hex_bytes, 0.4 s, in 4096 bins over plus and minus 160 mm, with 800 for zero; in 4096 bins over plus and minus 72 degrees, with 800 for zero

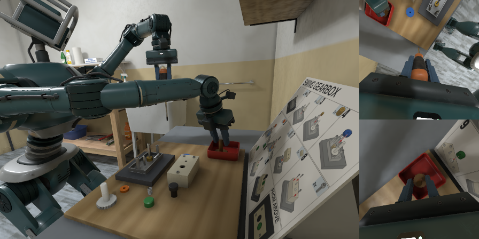R 129 244 588, 27 93 26, 69 0 -72, 32. L -62 50 707, 0 100 -2, -100 0 7, 29. Base. Camera 1159, -2 26 96, 100 6 0

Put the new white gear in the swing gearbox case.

69C7944D68127AF7A0B5B800800800800800800FE3800800800
